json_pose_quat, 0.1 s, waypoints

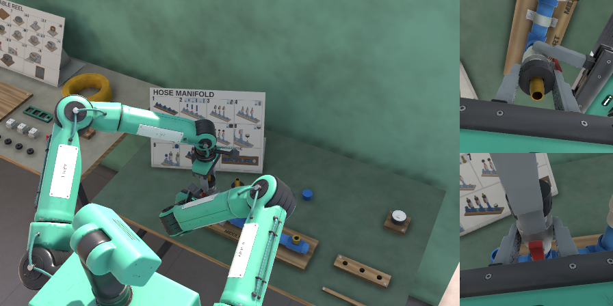R 609 118 133, 94 1 -34, 1 -100 1, 42. L 611 119 177, -1 0 -100, -99 -11 1, 41. Base. Camera -299 -540 1443, 59 37 -71, 49 -87 -5
{"right": {"position": [0.609, 0.118, 0.133], "rotation": [0.000, 0.818, 0.007, 0.576], "gripper": 0.042}, "left": {"position": [0.611, 0.119, 0.177], "rotation": [0.002, 0.744, -0.668, -0.005], "gripper": 0.041}, "base": [0.000, 0.000, 0.000]}

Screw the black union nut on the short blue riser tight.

{"right": {"position": [0.609, 0.118, 0.132], "rotation": [-0.004, 0.820, 0.006, 0.572], "gripper": 0.032}, "left": {"position": [0.611, 0.118, 0.178], "rotation": [0.003, 0.709, -0.705, -0.005], "gripper": 0.035}}
